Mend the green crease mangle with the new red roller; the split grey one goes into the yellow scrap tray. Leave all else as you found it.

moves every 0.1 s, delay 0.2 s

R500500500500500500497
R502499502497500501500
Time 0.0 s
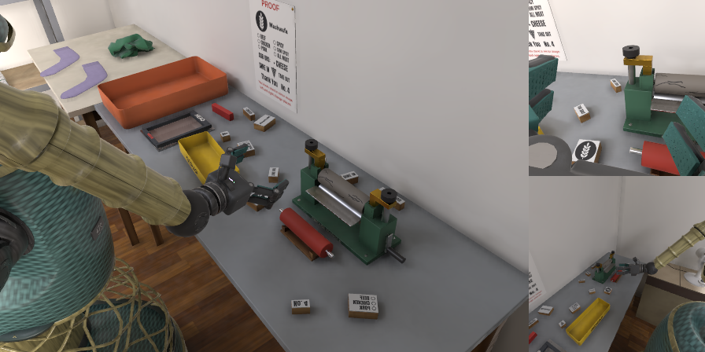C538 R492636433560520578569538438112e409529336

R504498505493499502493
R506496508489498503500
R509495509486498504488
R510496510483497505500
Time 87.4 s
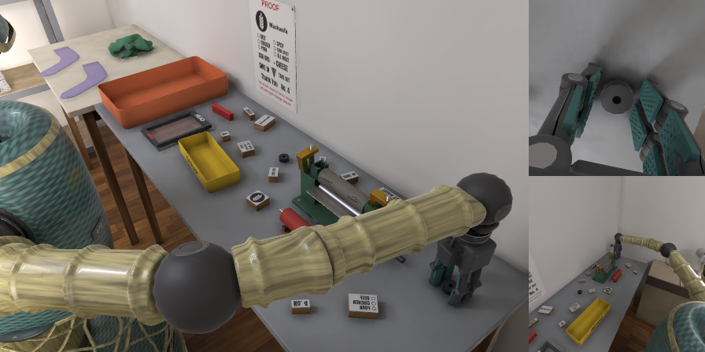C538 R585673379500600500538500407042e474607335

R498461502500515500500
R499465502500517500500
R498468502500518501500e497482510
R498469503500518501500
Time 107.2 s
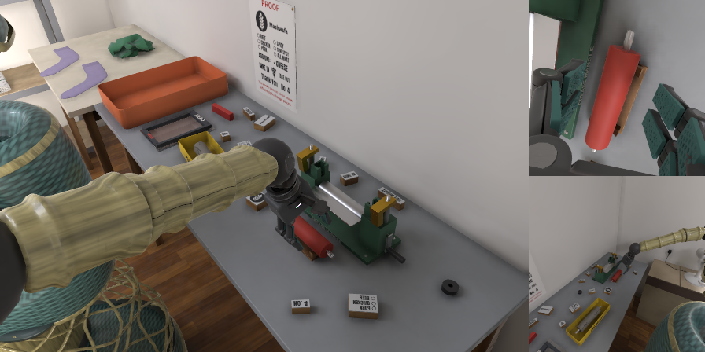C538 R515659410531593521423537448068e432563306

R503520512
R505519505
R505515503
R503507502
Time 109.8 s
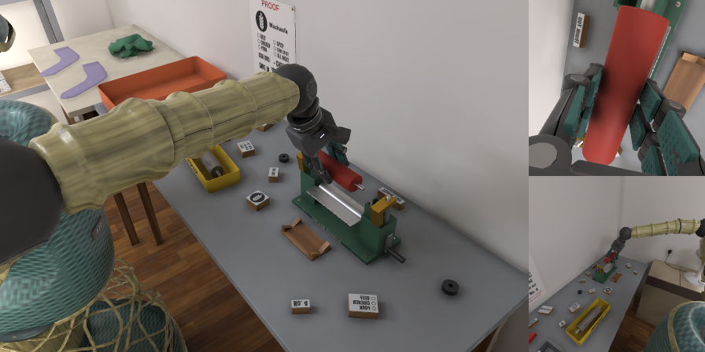C538 R531632429535590524425543450039e439557322

R505508503
hold
hold
hold
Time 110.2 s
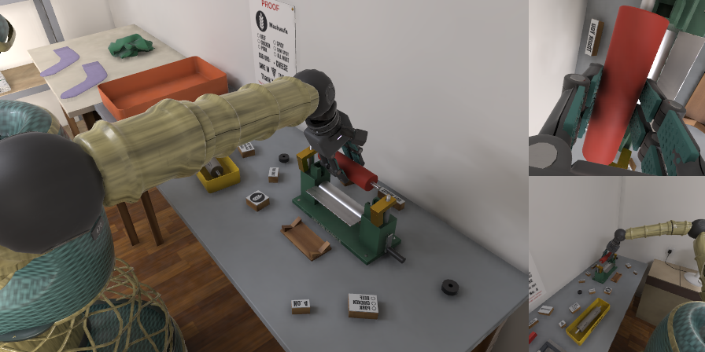C538 R539636433537589525426545450039e444559327

hold
hold
R500499499
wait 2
R499499500500500499500
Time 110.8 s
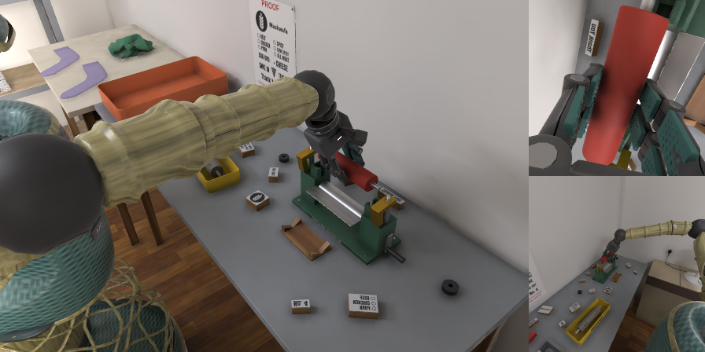C538 R539636433537589525426545450039e444559327

hold
R499503500e502504498
R500511501
R500516501
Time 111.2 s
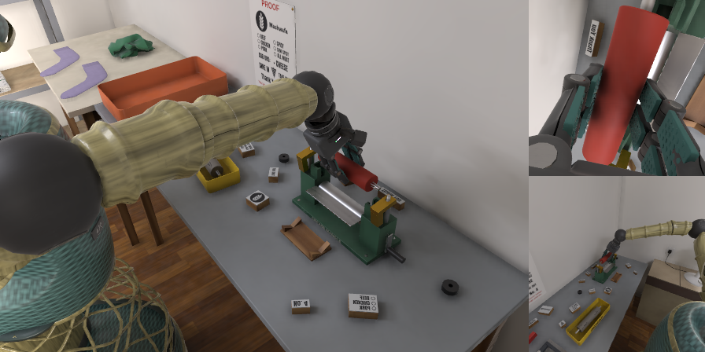C538 R539636433538589525426546450039e444559327

R499514501
R499513500
R499514499
R500514500
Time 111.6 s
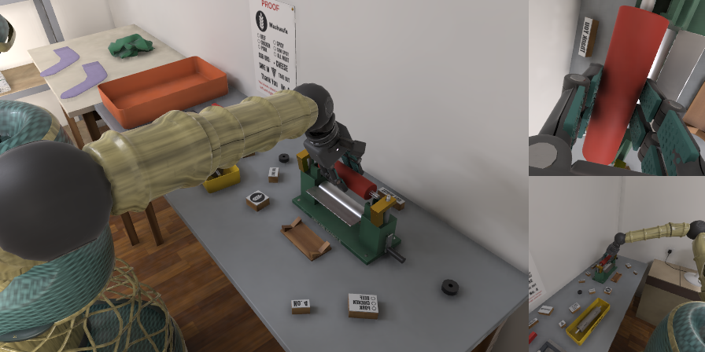C538 R539643433538589525426546450039e446562327

R500513501
R499513500
R499513500
R499509500
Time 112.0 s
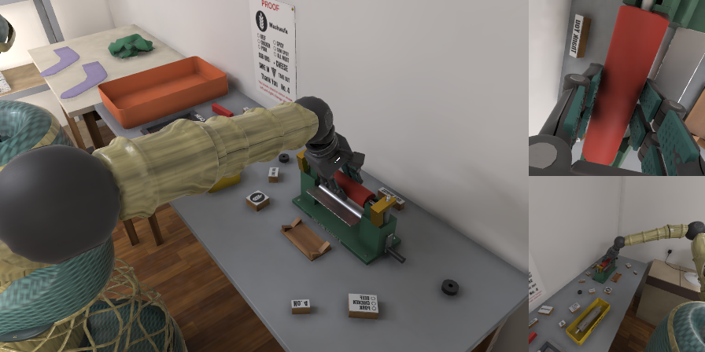C538 R539650433538589525426545450039e447563327

hold
hold
R500500500500500500510
R500500500500500500509
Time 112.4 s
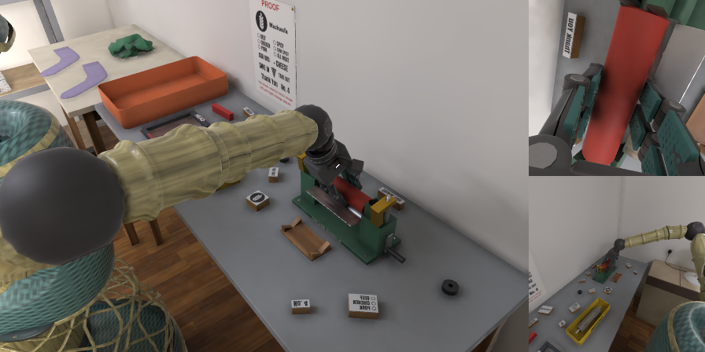C538 R539653433538589525426546450039e448564327

hold
hold
hold
hold
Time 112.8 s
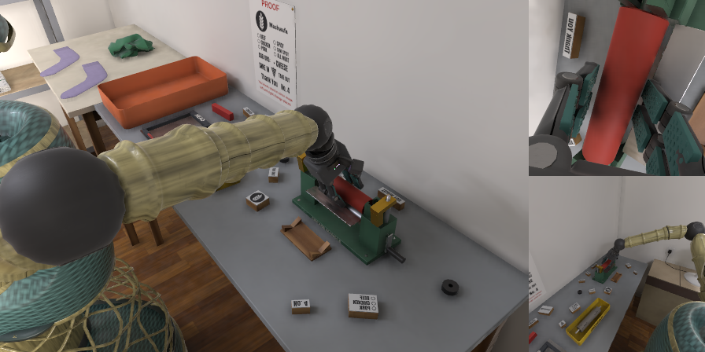C538 R539653433538589525426546450048e448564327

R495489497
R490477495499499500500
R487470497497495500500
R488474501495490500500
R492480506493486499500
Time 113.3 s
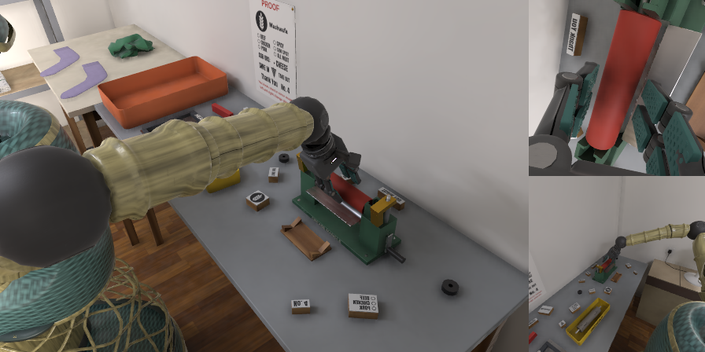C538 R536646431538589525427545449048e446562325

R495486508492484499500
R496488511492483499500
R496490511491483499500
R496489510492483499500
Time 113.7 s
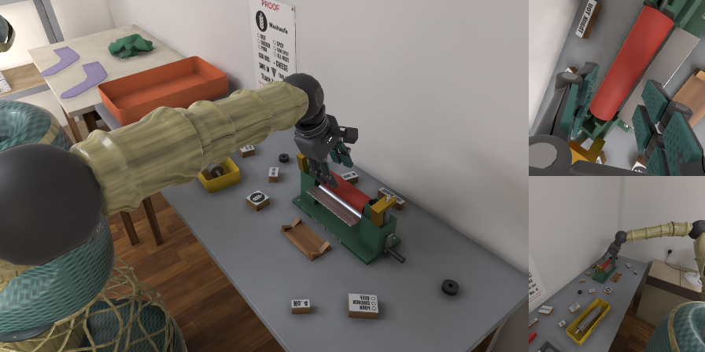C538 R532638434534591523441540430048e444561325

R495489510492483500500
R495490510493483500500
R496492511493483500500
R495493511493483500500
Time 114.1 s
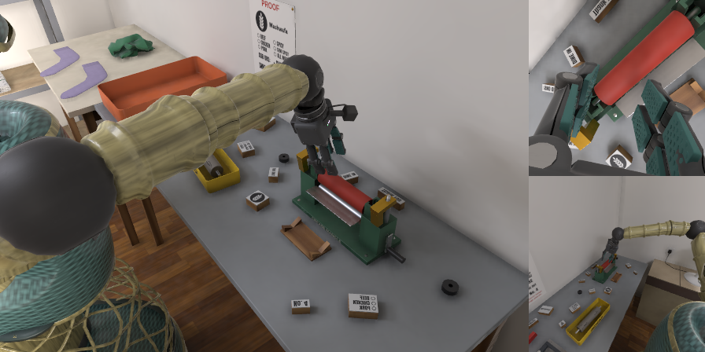C538 R530633438530594519462530412048e446561328

R495494512493482500503
R495495512493482500500
R495496512494483500500
R495497512494483500500
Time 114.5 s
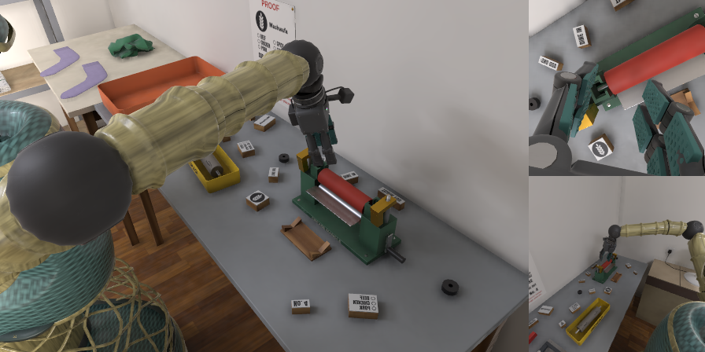C538 R528630443524596516491519402051e450563333

R495498512494482501503
R494499513494482501500
R494500513495482501500
R494501513495482501500
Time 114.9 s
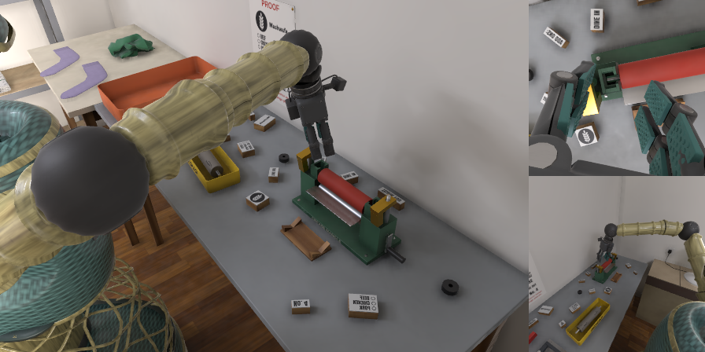C538 R526629448520597514514511402054e452564337

R495502512495483501503
R495502513495483501500
R494501513496483501500
R495502510497487501500
